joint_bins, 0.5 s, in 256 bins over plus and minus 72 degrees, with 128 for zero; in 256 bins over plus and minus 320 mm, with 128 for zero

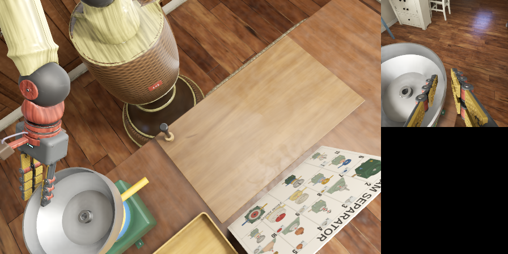R joints 28 -6 26 113 -76 27 -81, 481 -403 340, 31 -65 -69, -89 -45 3, 30. Torso joints 190. Camera 764 -96 939, -34 10 -94, 54 83 -11

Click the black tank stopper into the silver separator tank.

128 128 122 129 135 129 120 58 128
